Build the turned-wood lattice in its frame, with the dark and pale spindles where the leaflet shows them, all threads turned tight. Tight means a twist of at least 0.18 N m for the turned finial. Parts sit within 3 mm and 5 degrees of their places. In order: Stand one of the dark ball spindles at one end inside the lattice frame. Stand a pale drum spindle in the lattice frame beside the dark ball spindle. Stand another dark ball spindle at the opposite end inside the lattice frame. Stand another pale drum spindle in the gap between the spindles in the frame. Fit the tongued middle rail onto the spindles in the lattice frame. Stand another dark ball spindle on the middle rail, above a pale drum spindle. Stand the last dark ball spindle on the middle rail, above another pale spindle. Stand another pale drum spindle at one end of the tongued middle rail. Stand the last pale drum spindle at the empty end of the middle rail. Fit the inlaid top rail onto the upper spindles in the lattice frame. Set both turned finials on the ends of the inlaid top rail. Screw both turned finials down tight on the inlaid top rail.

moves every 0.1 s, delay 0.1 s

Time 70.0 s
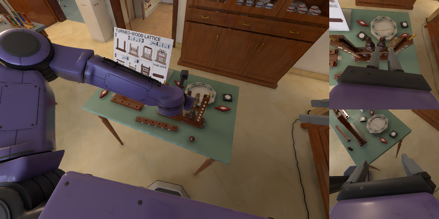C555 R630602319457571556579500561094e630574209 L521614345539569561584501446036e425543316

L426518527500490500500
L426518529500490500500
L427519531500489500500
L428519532500489500500
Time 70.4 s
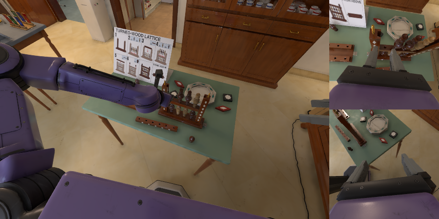C556 R630602319457571556579500561094e630574209 L499619353533569564589500454036e407546311

L428519534500489500500
L429518535500490500500
L429518536500490500500
L429518536500490500500
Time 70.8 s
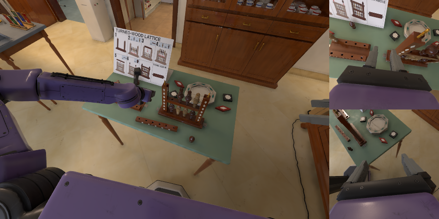C556 R630602319457571556579500561094e630574209 L477625364526569568593500464036e392552303

L429518537500489500500
L429518536500489500500
L430518536501490500500
L430518537501490500500
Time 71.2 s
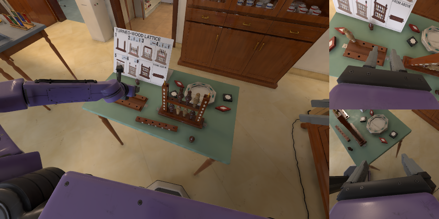C556 R630602319457571556579500561094e630574209 L456630376518569570597500475036e383558295

L432518540501490500500
L435518542500490500500
L445519544500490501500
L458519543500492501500
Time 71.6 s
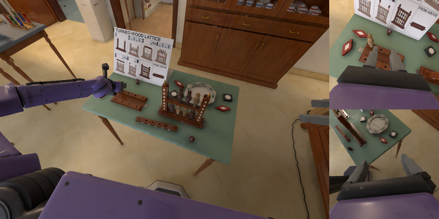C556 R630601319457571556579500561094e630574209 L435636388511569572599499485036e380561292

L474523539
L486525533
L495526527
L500524521
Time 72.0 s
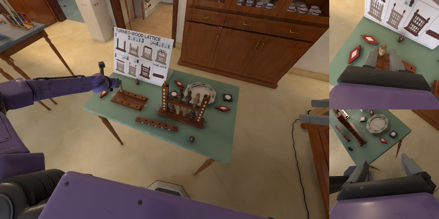C556 R630602319457571556579500561094e630574209 L426643400507569572600500491036e384562298

L502517514
hold
hold
hold
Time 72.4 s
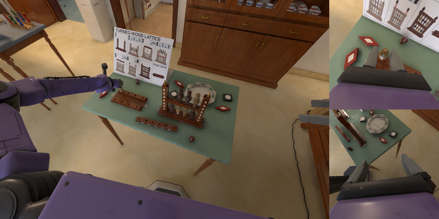C556 R630602319457571556579500561094e630574209 L427649404506569572600500491036e389565303

hold
L500500500500500500464
hold
hold
hold
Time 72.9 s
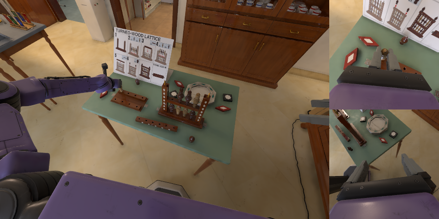C556 R630602319457571556579500561094e630574209 L427649404506569572600500491019e389565303

L500499500
L500492500
L501484499
L507476493
L516472484
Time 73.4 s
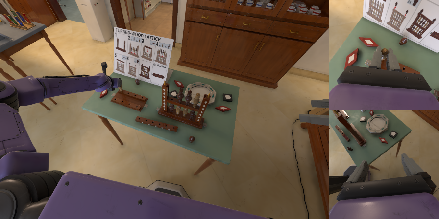C556 R630602319457571555579500561094e630574209 L427646404506569572600500491019e389564303

L529473473
L540475463500501500500
L547478457
L552479454500502500500
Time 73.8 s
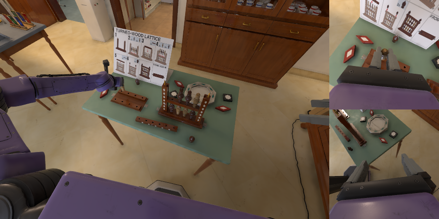C556 R630602319457571556579500561094e630574209 L435638396507569572600500490019e386560299

L554480454
L555480455
L557479456500502500500
L557479457
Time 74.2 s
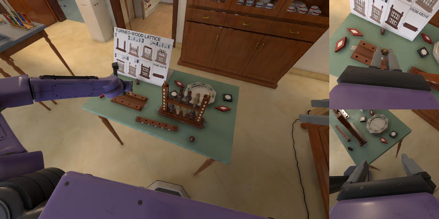C556 R630602319457571555579500561094e630574209 L451632382508569572599500489019e386557298

L559479458500502500500
L559480459
L559480460
L558480460500502500500
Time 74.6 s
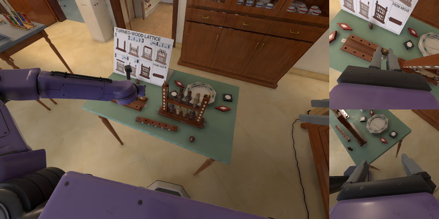C556 R630602319457571556579500561094e630574209 L469625369509569572599500487019e392552303

L558479460
L559479460
L560480462500502500500
L560480466
